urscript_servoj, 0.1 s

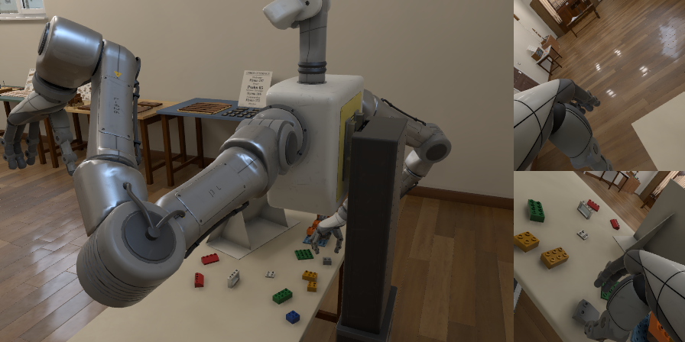R joints -54 44 -11 95 -47 12 69, 109 -451 59, 0 0 -100, 96 29 0, 55, tips 13 15 134, 25 87 136, 7 87 135, -11 43 71. L joints -3 83 48 139 93 -99 44, 401 450 667, 0 0 -100, -100 0 0, 104, tips 9 10 133, 25 -112 135, 6 -113 135, -11 -113 131. Torso joints 905. Base. Camera -241 974 917, 38 -86 -34, -92 -40 -2
servoj([-0.9426, 0.7636, -0.1989, 1.6565, -0.8175, 0.2120, 1.2052]) # right
rq_move(119) # right
set_thumb([0.013, 0.015, 0.134]) # right
set_index([0.025, 0.087, 0.136]) # right
set_middle([0.007, 0.087, 0.135]) # right
set_ring([-0.011, 0.043, 0.071]) # right
servoj([-0.0523, 1.4446, 0.8365, 2.4320, 1.6179, -1.7234, 0.7670]) # left
rq_move(0) # left
set_thumb([0.009, 0.010, 0.133]) # left
set_index([0.025, -0.112, 0.135]) # left
set_middle([0.006, -0.113, 0.135]) # left
set_ring([-0.011, -0.113, 0.131]) # left
set_torso([0.905])
set_base([0.000, 0.000, 0.0000])

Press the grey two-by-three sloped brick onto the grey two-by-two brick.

servoj([-0.9254, 0.7484, -0.2011, 1.6244, -0.8147, 0.2247, 1.1879]) # right
set_index([0.026, 0.086, 0.136]) # right
servoj([-0.0527, 1.4439, 0.8368, 2.4325, 1.6171, -1.7237, 0.7666]) # left
set_base([0.000, 0.000, -0.0006])
